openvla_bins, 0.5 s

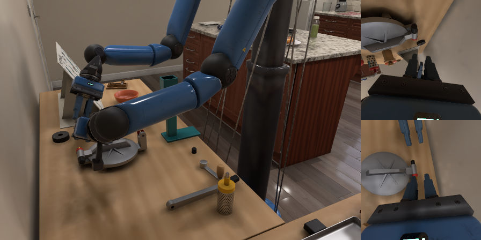R -319 -10 900, -13 95 -28, -82 -26 -51, 21. L -278 45 806, -57 17 81, -82 -26 -52, 22. Base. Camera 532, -1 -89 -45

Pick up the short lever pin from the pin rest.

128 128 128 128 128 128 56 137 116 118 139 118 105 89 128 128 128
